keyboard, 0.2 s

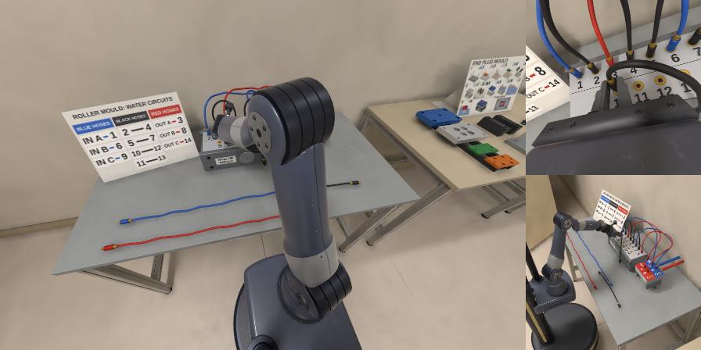R -150 470 620, -16 65 74, 98 0 21, 15. Base. Head -11 50. Camera 1425, 0 77 64, 100 0 0

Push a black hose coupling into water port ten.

> d1 f7 w1 x15
